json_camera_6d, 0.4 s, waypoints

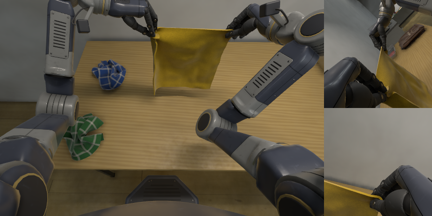R 211 -234 497, -45 10 89, 14 -97 18, 0, tips 16 42 125, 21 53 126, 3 47 126, -12 47 122, -27 49 110. L -34 -239 499, 46 27 84, -88 24 40, 0, tips 15 -40 125, 22 -50 126, 5 -49 126, -13 -47 122, -28 -49 109. Base. Head 0 60. Camera 1479, 0 -49 -87
{"right": {"position": [0.211, -0.234, 0.497], "rotation": [-0.883, -0.203, -0.424, 0.139, -0.974, 0.176], "gripper": 0.000, "thumb": [0.016, 0.042, 0.125], "index": [0.021, 0.053, 0.126], "middle": [0.003, 0.047, 0.126], "ring": [-0.012, 0.047, 0.122], "little": [-0.027, 0.049, 0.110]}, "left": {"position": [-0.034, -0.239, 0.499], "rotation": [0.092, 0.931, -0.352, -0.882, 0.240, 0.404], "gripper": 0.000, "thumb": [0.015, -0.040, 0.125], "index": [0.022, -0.050, 0.126], "middle": [0.005, -0.049, 0.126], "ring": [-0.013, -0.047, 0.122], "little": [-0.028, -0.049, 0.109]}, "base": [0.000, 0.000, 0.000], "head": [0.000, 1.050]}

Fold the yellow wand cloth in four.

{"right": {"position": [0.212, -0.234, 0.497], "rotation": [-0.883, -0.203, -0.424, 0.139, -0.974, 0.176], "gripper": 0.001, "thumb": [0.020, 0.082, 0.102], "index": [0.019, 0.029, 0.115], "middle": [0.005, 0.036, 0.119], "ring": [-0.012, 0.047, 0.122], "little": [-0.027, 0.049, 0.110]}, "left": {"position": [-0.035, -0.239, 0.499], "rotation": [0.093, 0.932, -0.352, -0.883, 0.240, 0.403], "gripper": 0.000, "thumb": [0.021, -0.079, 0.102], "index": [0.018, -0.026, 0.114], "middle": [0.005, -0.037, 0.119], "ring": [-0.013, -0.048, 0.121], "little": [-0.028, -0.049, 0.109]}, "base": [0.000, 0.000, 0.000], "head": [-0.001, 1.051]}
